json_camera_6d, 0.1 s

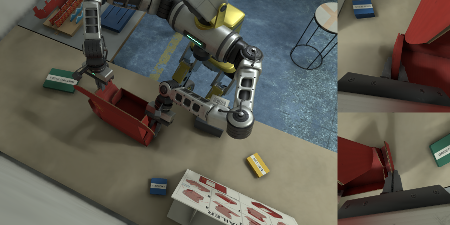R -275 -102 1016, -10 54 84, -85 -48 21, 2. L -65 84 1030, -32 83 45, -85 -46 25, 13. Base. Camera 990, -1 -43 -90
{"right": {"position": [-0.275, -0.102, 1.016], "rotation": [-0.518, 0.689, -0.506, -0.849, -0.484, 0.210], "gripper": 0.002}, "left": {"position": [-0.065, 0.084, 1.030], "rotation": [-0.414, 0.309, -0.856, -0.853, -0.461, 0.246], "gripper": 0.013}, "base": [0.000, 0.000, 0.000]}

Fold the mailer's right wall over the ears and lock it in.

{"right": {"position": [-0.253, -0.091, 1.003], "rotation": [-0.512, 0.690, -0.511, -0.847, -0.503, 0.169], "gripper": 0.001}, "left": {"position": [-0.067, 0.089, 1.037], "rotation": [-0.411, 0.310, -0.857, -0.852, -0.466, 0.240], "gripper": 0.000}, "base": [0.000, 0.000, 0.000]}
